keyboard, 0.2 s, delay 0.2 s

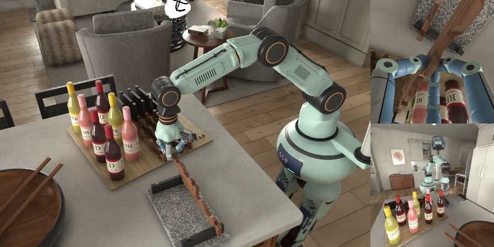R -59 789 875, 3 100 2, -90 3 -44, 5, tips 0 -16 144, 5 6 141, -6 6 141. Base. Camera 954, -1 60 80, 100 2 0

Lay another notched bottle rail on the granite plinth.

> a8 f7 s37 z14
